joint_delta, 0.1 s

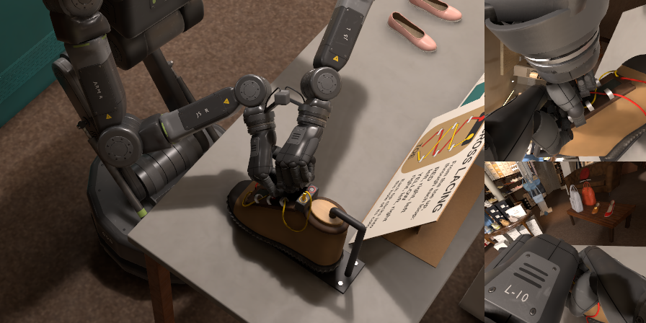R joints 33 12 -50 106 -24 -100 138, 534 -92 154, 77 24 -59, 22 -97 -11, 0, tips 17 38 107, 19 52 109, 6 45 63, -10 43 56, -22 42 51. L joints 96 15 -119 87 33 -8 26, 553 -93 172, 58 -20 -79, 5 98 -21, 0, tips 17 -37 107, 19 -54 109, 6 -43 74, -10 -40 66, -21 -39 59. Torso joints 327. Base. Camera 1059 -810 1591, -38 40 -84, 69 72 3

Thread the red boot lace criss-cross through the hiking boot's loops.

Rt501508496i501493496m500500500r500500500l500500500 Lt500500499i500502498m500500500r500500500l500500500 B500500500
